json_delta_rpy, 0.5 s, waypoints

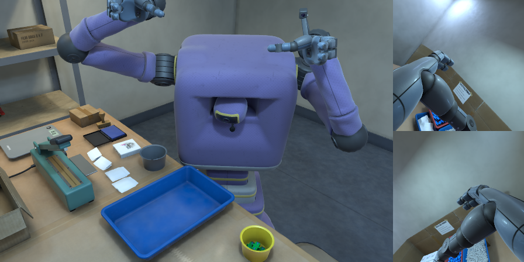R 467 -246 576, 87 48 -12, 49 -87 12, 83, tips 17 -11 104, 26 92 107, 7 92 107. L 554 81 522, 53 -85 -3, -83 -52 -19, 83, tips 16 30 91, 26 -112 93, 7 -112 93. Camera 1204 -74 704, -86 -5 -50, -6 100 0

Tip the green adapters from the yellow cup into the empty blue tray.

{"right": {"position": {"x": 0.6, "y": -0.1, "z": -0.6}}, "left": {"position": {"x": 1.7, "y": 0.8, "z": -21.1}, "thumb": {"thumb_x": 1.0, "thumb_y": 0.6, "thumb_z": -1.5}, "index": {"index_x": 0.0, "index_y": -1.0, "index_z": -1.5}, "middle": {"middle_x": 0.0, "middle_y": -1.5, "middle_z": -0.6}}}
